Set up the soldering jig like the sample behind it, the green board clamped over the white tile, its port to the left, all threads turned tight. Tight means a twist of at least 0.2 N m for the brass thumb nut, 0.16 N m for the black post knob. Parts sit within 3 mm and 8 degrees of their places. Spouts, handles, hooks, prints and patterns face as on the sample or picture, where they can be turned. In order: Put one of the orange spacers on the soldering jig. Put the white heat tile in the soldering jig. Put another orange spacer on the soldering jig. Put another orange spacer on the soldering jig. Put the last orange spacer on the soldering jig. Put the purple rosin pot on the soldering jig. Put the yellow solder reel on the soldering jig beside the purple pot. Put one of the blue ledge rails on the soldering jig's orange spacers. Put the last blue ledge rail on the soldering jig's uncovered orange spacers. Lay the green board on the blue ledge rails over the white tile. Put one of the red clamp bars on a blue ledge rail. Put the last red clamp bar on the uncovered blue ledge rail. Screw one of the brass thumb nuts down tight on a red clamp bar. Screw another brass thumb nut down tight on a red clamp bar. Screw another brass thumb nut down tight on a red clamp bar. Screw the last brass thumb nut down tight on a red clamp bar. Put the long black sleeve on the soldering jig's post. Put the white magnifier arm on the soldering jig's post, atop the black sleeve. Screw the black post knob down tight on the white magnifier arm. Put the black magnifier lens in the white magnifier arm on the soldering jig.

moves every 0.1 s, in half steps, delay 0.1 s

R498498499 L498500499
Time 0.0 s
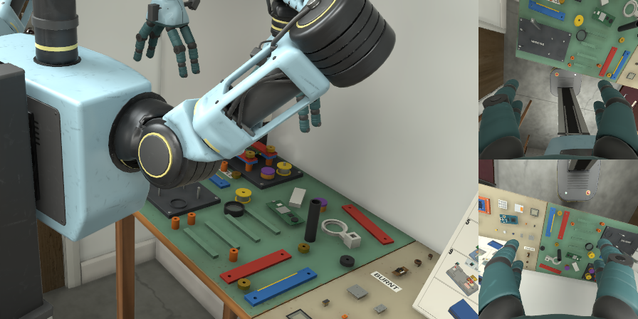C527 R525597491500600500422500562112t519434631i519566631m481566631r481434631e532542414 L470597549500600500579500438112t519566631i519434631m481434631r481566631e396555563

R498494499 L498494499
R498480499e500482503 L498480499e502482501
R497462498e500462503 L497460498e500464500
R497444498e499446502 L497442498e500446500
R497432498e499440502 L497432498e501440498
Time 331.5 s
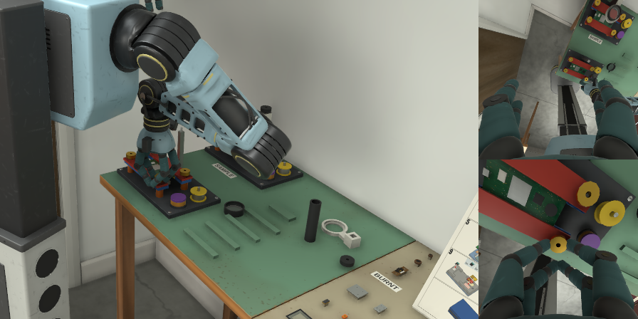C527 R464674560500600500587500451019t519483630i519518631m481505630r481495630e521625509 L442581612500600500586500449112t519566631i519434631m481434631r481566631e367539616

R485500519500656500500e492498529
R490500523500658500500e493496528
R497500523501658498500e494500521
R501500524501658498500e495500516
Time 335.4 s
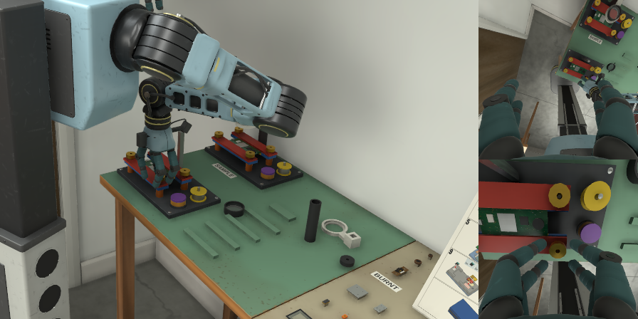C527 R465673562500600500571500430033t519476631i519524631m481524631r481476631e529609523 L442581612500600500586500449112t519566631i519434631m481434631r481566631e367539616

R509498495500346500500e514450524
R510498497500346500500
R510500500498346499500
R510500503498348499500
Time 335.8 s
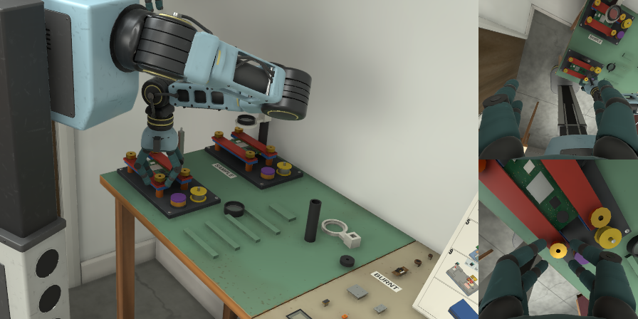C527 R466673562500600500600500506033t519476631i519524631m481524631r481476631e532601526 L442581612500600500586500449112t519566631i519434631m481434631r481566631e367539616

R510500503498348499500
R512498504500348500500
R513498506500346500500
R514498511500346500500
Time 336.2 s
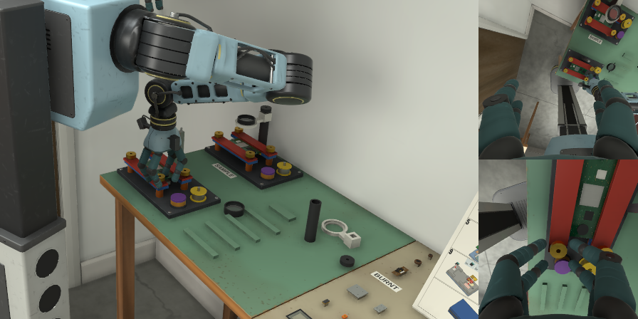C527 R468673562500600500563500578033t519476631i519524631m481524631r481476631e532594529 L442581612500600500586500449112t519566631i519434631m481434631r481566631e367539616

R514498514500350500500t500505500i500495500m500494500r500505500
R510498516498366499500
R504498514498388499500t500505500m500494500r500505500
R501500508498426499500t500505500i500495500m500495500r500505500
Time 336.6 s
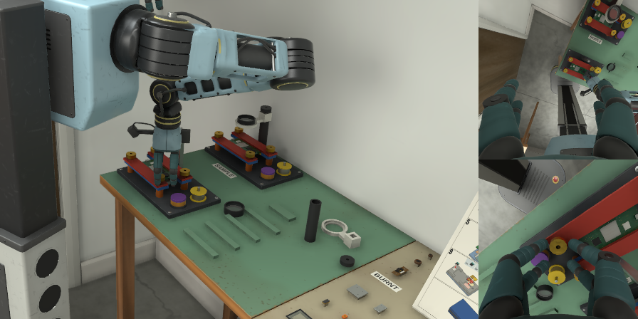C527 R470673564500600500486500599027t519479631i519521631m481521631r481479631e533588532 L442581612500600500586500449112t519566631i519434631m481434631r481566631e367539616

R499500504500460500500t500504499i500494499m500493498r500506499
Rt500511495i500482493m500483492r500517493
R500500497500502500500t499518491i500472486m500474486r500525487
R502500494500530500500t499516493i500474488m500480489r500520489
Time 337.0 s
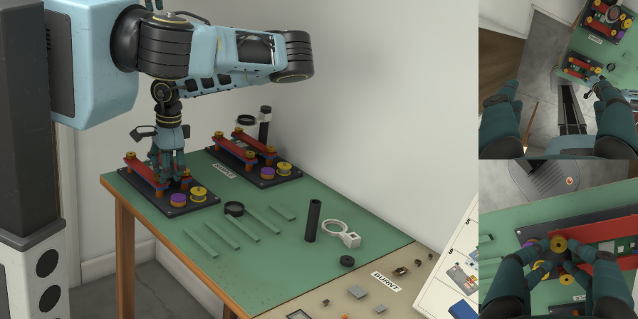C527 R470673566500600500455500590021t519482631i519519631m481512630r481486630e532586534 L442581612500600500586500449112t519566631i519434631m481434631r481566631e367539616

R503498490500560500500m500487494r500513494
R501498483500598500500t500516494i500474488
R500498477500628500500
R497498475500646500500i500475489
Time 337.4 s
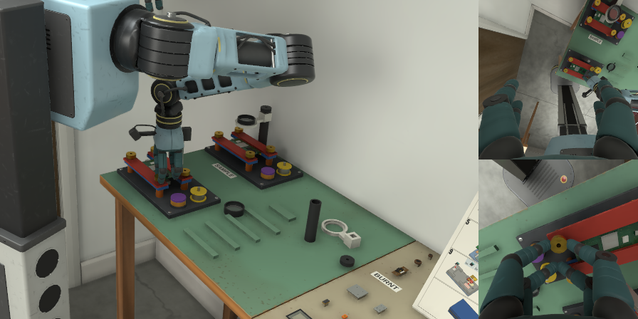C527 R471673565500600500480500598019t518483630i519518631m481505626r481494627e533588532 L442581612500600500586500449112t519566631i519434631m481434631r481566631e367539616

R493498474500654500500t500515495i500476490m500489495r500511495
R487498477500658500500t500513495i500478490m500491495r500509495
R483500479501658498500t500512496i500479491m500492496r500508496e497540478
R480500484501660498500t500511496i500481493m500494497r500506497e494542482
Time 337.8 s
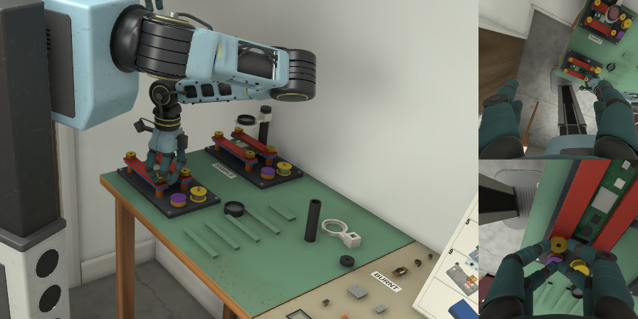C527 R470673561500600499557500582019t518483630i519518631m481505627r481493627e534594527 L442581612500600500586500449112t519566631i519434631m481434631r481566631e367540616

R477500487503660500500t500510497i499483494m500496498r500504498e490544484
R475500493502660501500t500509497i499484494m500497498r500503498
R476500499502658501500t500508497i499485495m500498499r500503499
R476500504500658500500i499486495m500498499r500502499
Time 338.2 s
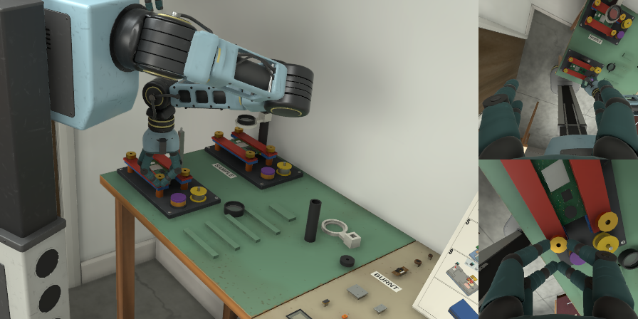C527 R467673559500600500600500509020t518483631i519518631m481505627r481493627e532601525 L442581612500600500586500449112t519566631i519434631m481434631r481566631e367539616

R478500508500658500500i499486495
R480500512500660500500i499486495r500503499
R484500518500660500500t501510497i499485494m500496498r500505498
R490500520500660500500t501511497i499484494m500495498
